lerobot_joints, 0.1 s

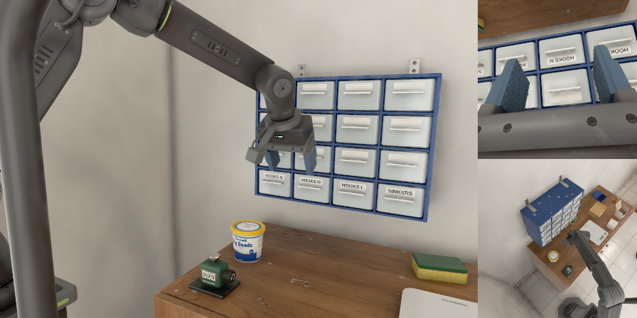R joints 29 27 87 21 42 -42, 477 -267 248, 49 0 -87, 0 100 0, 71. Camera -185 -529 379, 85 50 -17, 51 -86 0
{"j1.pos": 29.1, "j2.pos": 26.7, "j3.pos": 86.5, "j4.pos": 21.1, "j5.pos": 42.4, "j6.pos": -41.6, "grip.pos": 75}

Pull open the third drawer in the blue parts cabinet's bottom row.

{"j1.pos": 33.3, "j2.pos": 34.4, "j3.pos": 80.2, "j4.pos": 28.5, "j5.pos": 39.5, "j6.pos": -51.3, "grip.pos": 75}
